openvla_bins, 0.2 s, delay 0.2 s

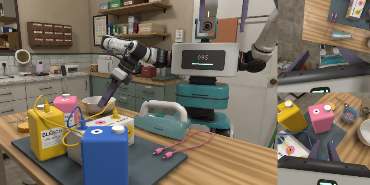R -149 45 845, -55 81 22, 16 -16 97, 32. L 304 -234 756, -1 98 21, -93 -8 35, 128. Base. Camera 1224, 1 -98 -21

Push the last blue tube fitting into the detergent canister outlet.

126 145 142 132 130 131 65 128 128 128 128 128 128 255 128 128 128
